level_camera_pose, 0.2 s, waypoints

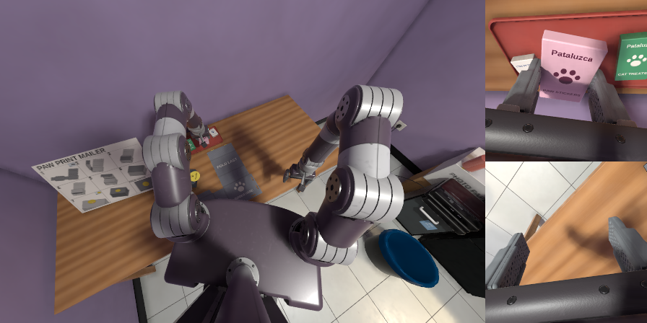R 255 729 289, 0 100 0, -99 0 15, 94. L -237 790 593, -5 94 34, -98 2 -21, 55. Base. Camera 1592, 0 88 48, 100 0 0
R564682322500600500401500515094 L441697398495594534402502479055 B500500500

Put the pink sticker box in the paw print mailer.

L449697387497594533403506475045
